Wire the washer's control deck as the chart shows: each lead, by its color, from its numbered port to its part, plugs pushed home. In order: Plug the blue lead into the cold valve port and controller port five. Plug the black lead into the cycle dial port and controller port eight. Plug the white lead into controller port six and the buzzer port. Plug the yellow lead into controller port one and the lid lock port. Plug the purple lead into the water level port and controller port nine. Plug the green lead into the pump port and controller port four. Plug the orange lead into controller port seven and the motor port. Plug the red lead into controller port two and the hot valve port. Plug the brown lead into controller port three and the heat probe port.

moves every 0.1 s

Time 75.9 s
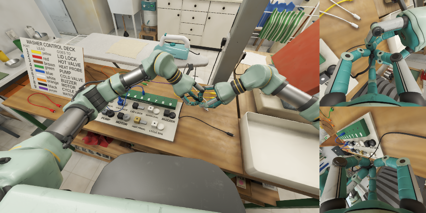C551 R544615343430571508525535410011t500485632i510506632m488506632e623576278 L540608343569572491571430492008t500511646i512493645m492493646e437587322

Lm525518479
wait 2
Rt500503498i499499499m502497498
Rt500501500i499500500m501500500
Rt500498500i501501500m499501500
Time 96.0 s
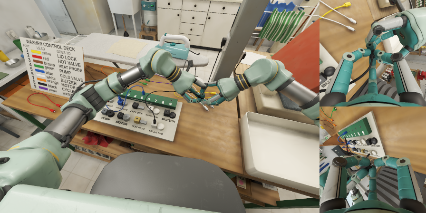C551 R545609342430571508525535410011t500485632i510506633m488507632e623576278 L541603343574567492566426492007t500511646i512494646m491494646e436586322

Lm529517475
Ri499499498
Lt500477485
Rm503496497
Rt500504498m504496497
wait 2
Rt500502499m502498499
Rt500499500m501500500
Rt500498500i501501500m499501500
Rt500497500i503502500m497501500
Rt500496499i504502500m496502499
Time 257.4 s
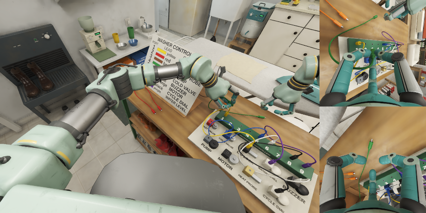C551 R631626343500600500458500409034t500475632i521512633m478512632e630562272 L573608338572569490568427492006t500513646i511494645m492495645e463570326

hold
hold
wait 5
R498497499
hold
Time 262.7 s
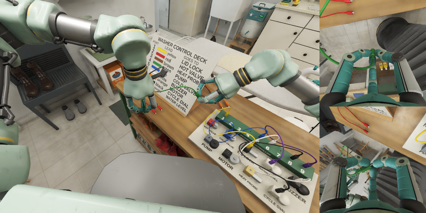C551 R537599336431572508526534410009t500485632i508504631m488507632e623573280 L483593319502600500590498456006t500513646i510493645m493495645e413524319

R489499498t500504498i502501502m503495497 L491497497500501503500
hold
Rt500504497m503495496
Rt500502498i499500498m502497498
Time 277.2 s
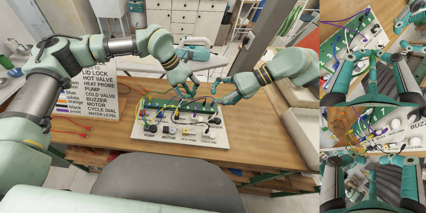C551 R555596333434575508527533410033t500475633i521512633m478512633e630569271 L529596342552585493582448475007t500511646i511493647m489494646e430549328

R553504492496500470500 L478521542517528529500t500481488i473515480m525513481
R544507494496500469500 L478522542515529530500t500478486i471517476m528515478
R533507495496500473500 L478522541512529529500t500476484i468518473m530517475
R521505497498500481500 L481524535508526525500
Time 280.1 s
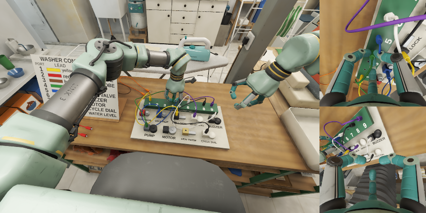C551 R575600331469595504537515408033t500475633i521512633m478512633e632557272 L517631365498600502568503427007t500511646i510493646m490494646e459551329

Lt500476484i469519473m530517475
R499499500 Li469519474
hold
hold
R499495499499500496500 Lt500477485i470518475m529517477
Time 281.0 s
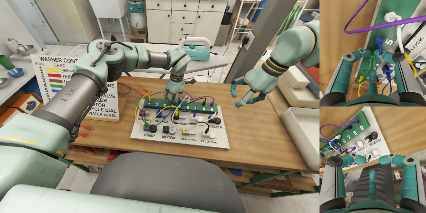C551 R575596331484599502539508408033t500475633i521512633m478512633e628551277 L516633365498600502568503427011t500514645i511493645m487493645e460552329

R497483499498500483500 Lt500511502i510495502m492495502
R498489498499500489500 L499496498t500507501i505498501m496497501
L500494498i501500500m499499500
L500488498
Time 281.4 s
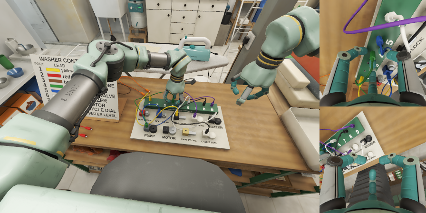C551 R575592330500600500539500408033t500475633i521512633m478512633e625544281 L517633364498600502568503427030t500524647i520489647m481489647e460552328

R499499499 L500481498t500505500i502499500m498499500
L499468499
L497457498
L489448495
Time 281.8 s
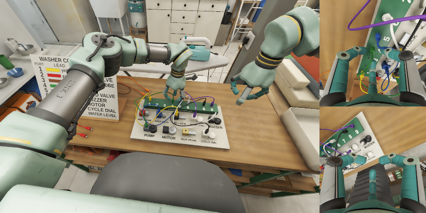C551 R575592331500600500539500408033t500475633i521512633m478512633e624544281 L517624364498600502568503427035t500529647i521488647m479488647e459546328

L479446490500500499500t500499500
L463451483t500497500
L450457476499500499500t500497500
L439463472
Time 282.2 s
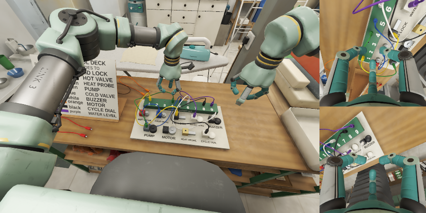C551 R575592331500600500539500408033t500475633i521512633m478512633e624544281 L507608360499600502568502427034t500526647i522488647m479488647e445533328

L434465470498500499500t500499500
L435468470t500499500
L439470471
L451476476
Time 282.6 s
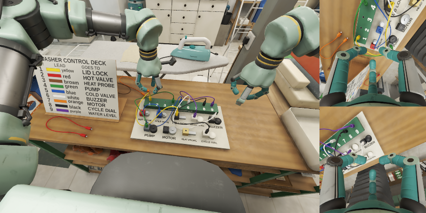C551 R575592331500600500539500408033t500475633i521512633m478512633e625544281 L486597350500600501568501427033t500525647i522488647m479488647e422524322

L463483482
L479490489
L490495495499500500500
hold
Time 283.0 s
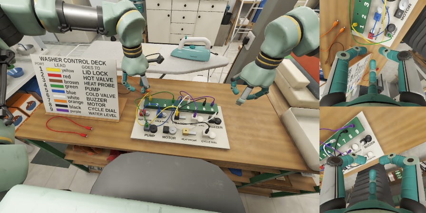C551 R575592331500600500539500408033t500475633i521512633m478512633e625544282 L477592346500600501568501427033t500525647i522488647m479488647e413522318

hold
hold
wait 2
Lm499500500
Lt500508503i507496503m492496503
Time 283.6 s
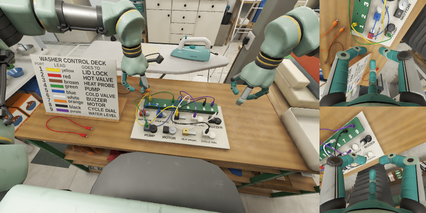C551 R575592331500600500539500408033t500475633i521512633m478512633e625544281 L477592346500600500568500427033t500525647i522488647m479488647e413522318

Lt500526505i523486505m477487505
Lt500545502i538478502m462478502
Lt500543498i540477497m460477497
Lt500530495i528484495m472484495
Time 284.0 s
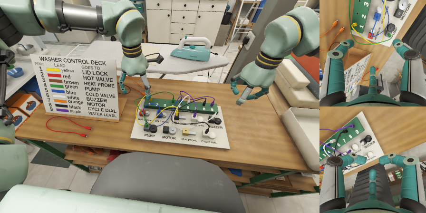C551 R575592331500600500539500408033t500475633i521512633m478512633e625544281 L477592346500600500568500427116t500568651i557467651m443467651e413522318

Lt500514496
Lt500506498m495497498
hold
hold
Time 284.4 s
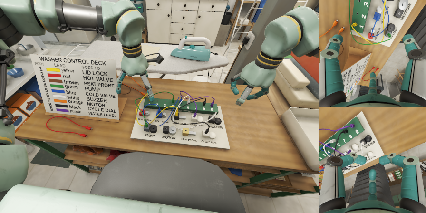C551 R575592331500600500539500408033t500475633i521512633m478512633e625544281 L477592346500600500568500427142t500582647i570459647m430460647e413522318

Rt500497503i503502503m497501503
Rt500484511i514508511m486508511
Rt500464516i532519516m468518516
Rt500452510i542524510m458524510
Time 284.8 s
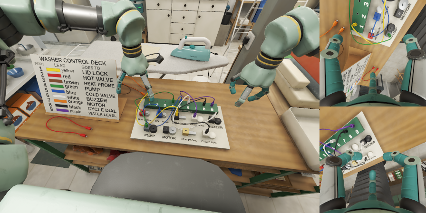C551 R575592331500600500539500408068t500457645i536521645m463521645e625544281 L477592346500600500568500427142t500583647i570459647m429459647e413522318

Ri531518503m470518503
Rt500479497i520511497m481511497
Ri509505498
Rt500496499
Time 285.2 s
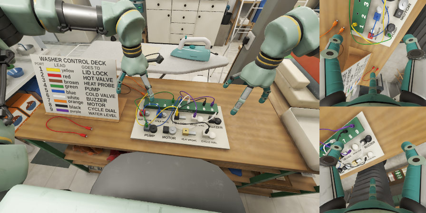C551 R575592331500600500539500408142t500420647i570540647m431540647e625544281 L477592346500600500568500427142t500583647i570459647m429459647e413522318

Rm498501500
Rt500502500i498499500m502499500 Lt500498500i499500500m501500500
R494499502500497503500t500513500i491495500m510495500 L499502504t500489500i492505500m508505500
R487499507501492506500i490494500m510494500 L499507513502502500500t500488500i490506500m510506500
R474500515503483512500t500510500i490495500m510495500 L498510525504506499500t500489499i491505499m509505499
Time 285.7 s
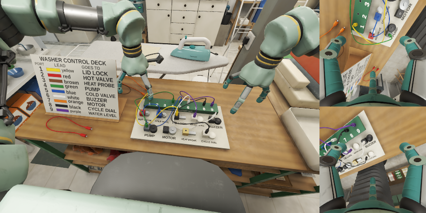C551 R574592332498600500542501409128t500429647i563536647m438536647e624545282 L477593347500600501568500427129t500573647i563464647m437464647e413522319

R461502524505474518500t500506500i490495500m510494500 L496509536507511499500t500493500i491505499m509505499
R449503531508467524500t500505500i490495500m510494500 L494495540509514498500t500494500i491505500m509505500
R442503535512464527500t500505500i491494500m510494500 L492476539511516499500t500495500i490506500m510506500
R439503536516464528500t500506500i491494500m510494500 L493457538510514499500t500494500i490506500m511506500
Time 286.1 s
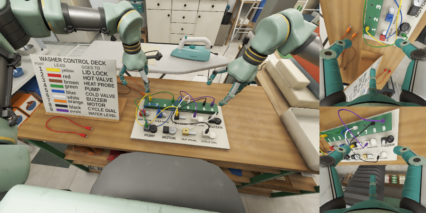C551 R558594341473596503567520429105t500437647i551530647m450529647e620551288 L475593360502600509557506418106t500564647i552470647m448470647e414523319

R439503536520464528500t500507500i490494500m510494500 L496445539508511500500t500493500i490506500m510506500
R440504536522466527500t500508500i490494500m510494500 L499452540505507500500t500492500i490506500m510506500
R443504535524469526500t500509500i490494500m510494500 L501468540504505500500t500492500i490506496m510506496
R452504530522475522500t500509500i490494500m510494500 L502501537503504500500t500492500i490506492m510506492
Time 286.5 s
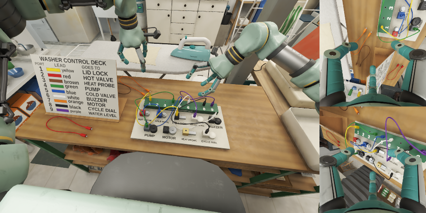C551 R537595354443582506577556468080t500446647i540523647m462522647e611563295 L475578374504599516548512413080t500554647i539478646m461478646e419517318

R463502523518482517500t500508500i489494500m511494500 L501531533t500491500i489506488m511506488
R477501513512489510500t500511500i489494500m511494500 L501556529502502500500t500490498i489506490m511506490
Rt500512500i489494500m510494500 L501568526502502500500t500488492i490506494m510506494
R496499500t500512500i495497500m505497500 L501572524502502500500t500488489i497502498m503502498
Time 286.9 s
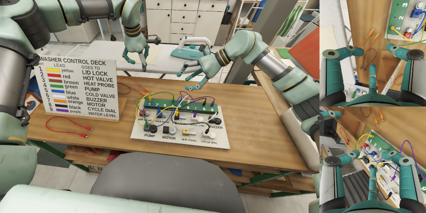C551 R527595360430571508571570491052t500459647i527516647m474515647e606569297 L475592385504598517545514412050t500541644i525485634m475485634e424527323

Rt500513500i495497500m504498500 L501573523502502500500t500488489i496502499m504502499
Rt500507499i498499499m502499499 L501568520502502500500t500490493
Ri492496498m507496498 L501560516t500492497
Rt500505500i498499500m501499500 L500545510502501500500t500499502i496502498m504502498
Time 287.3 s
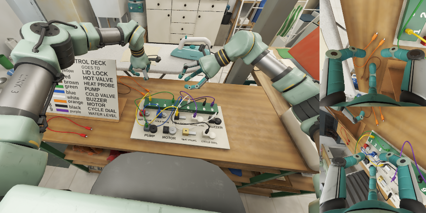C551 R527595360430571508570570492037t500470646i522513646m479512646e606569297 L476616393505598519543515411036t500527633i522487633m478487633e429543327

Rt500503499i497498499m503498499 L500530504t500508504i500501500m500501500
Rt500500501i502501501m498501501 L500515500t500502499m499500500
Rt500502500 Lt500495498i501499501
Lt500493497
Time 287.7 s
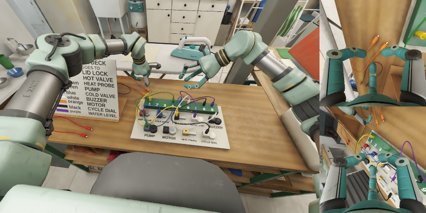C551 R527595360430571508570570492034t500473647i521512647m480512646e606569297 L476624394505598520543516411036t500529634i521488633m478488632e431548328

Rt500502500
L499499499
hold
hold
hold
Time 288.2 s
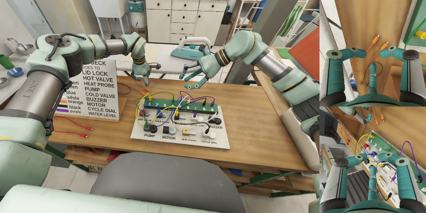C551 R527595360430571508570570492034t500475647i521512647m479512647e606569297 L476624394505598520543516411034t500525632i521487633m478488632e431548328

hold
hold
L500498498
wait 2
R505499498 L503504497
R510499497 L506512496500501500500
R515499497 L511525495
R515498497500500501500 L514535496500502500500
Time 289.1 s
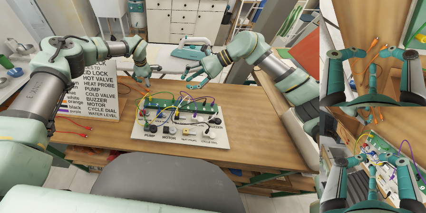C551 R530595359430571508570570492034t500475647i521512647m479512647e608569296 L478628394505598520542516411034t500525632i521487633m478488632e432551328

R511498498 L514539496
R506499498 L511538496501502500500
L506531497501501500500
L502525498501499500500t500501500i500501500
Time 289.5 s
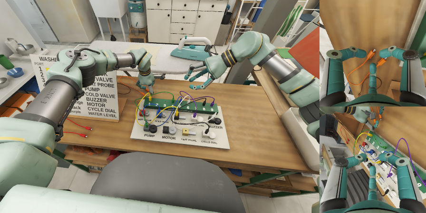C551 R533595359429570508570571491034t500475647i521512647m479512647e609569295 L482641393505598520540516410034t500525632i521487633m478488632e437559329

L500517498500494499500t500499499i497502498m503501499
L499511499500487497500t500498500i499501500m502501500
L500505499499478495500t500498500i497501499m503501499
L500502499499471494500t500498501i498501501m502501501
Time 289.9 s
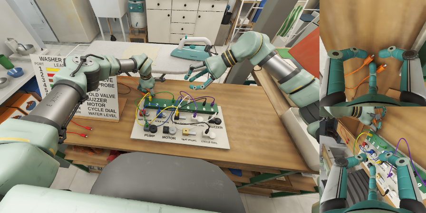C551 R533595359429570508570571492034t500475647i521512647m479512647e609569295 L482646393505598520551515416030t500524632i520489632m480488632e439563328

L500500499498470494500t500496501i496502501m504502501
L500499499499474495500i496502501
L500499499499483496500t500496500i496503500m504503500
L500499499500491498500t500496500i495503500m504503500
